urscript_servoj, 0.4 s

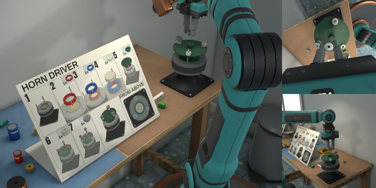R joints 31 -22 113 0 88 -121, 382 -189 216, 0 0 -100, -100 0 0, 24. Base. Camera -501 712 818, 65 -50 -58, -61 -79 0
servoj([0.5350, -0.3783, 1.9745, 0.0040, 1.5441, -2.1079])
rq_move(200)
set_base([0.000, 0.000, 0.0000])

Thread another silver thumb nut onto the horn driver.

servoj([0.6815, -0.3742, 2.0096, -0.0046, 1.5052, -2.7675])
rq_move(226)
